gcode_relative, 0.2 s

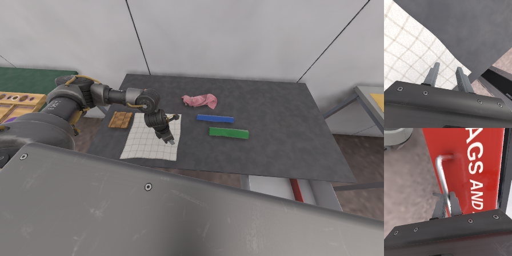R 7 -536 685, 76 12 -63, 63 9 77, 12. L 386 192 872, 2 -17 -99, -78 -61 9, 40. Base. Head 12 60. Camera 115 14 1524, 49 10 -87, 21 -98 0

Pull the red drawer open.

T1 G91 G1 X-9.5 Y-1.3 Z0.0 A0.0 B0.0 C0.0 S0.0
